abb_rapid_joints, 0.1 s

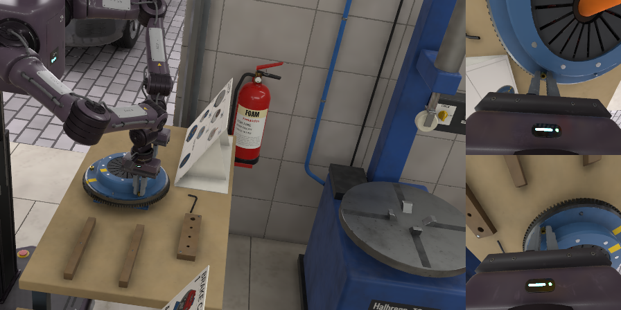R joints 71 31 -98 95 -74 -18 72, 429 -107 84, 0 0 -100, -99 17 0, 11. L joints 91 22 -126 97 -55 -3 -115, 428 100 80, 0 0 -100, -99 15 0, 12. Torso joints 837. Base. Camera 644 -1544 1119, 3 86 -51, 99 5 15
T_ROB_R: MoveAbsJ [71.3,30.9,-97.9,95.0,-73.5,-17.9,72.4], vmax, fine, tool0;
T_ROB_R: g_MoveTo 10.6;
T_ROB_L: MoveAbsJ [90.9,22.2,-125.6,97.4,-54.6,-3.4,-114.6], vmax, fine, tool0;
T_ROB_L: g_MoveTo 12.0;
Set_torso [837.1];
Set_base [0.0,0.0,0.0];

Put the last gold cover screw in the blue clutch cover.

T_ROB_R: MoveAbsJ [71.0,30.7,-98.2,94.7,-73.2,-18.0,98.9], vmax, fine, tool0;
T_ROB_R: g_MoveTo 0.0;
T_ROB_L: MoveAbsJ [90.6,22.2,-125.7,97.1,-54.6,-3.5,-124.3], vmax, fine, tool0;
T_ROB_L: g_MoveTo 0.0;
Set_torso [838.4];
Set_base [0.1,0.0,0.0];
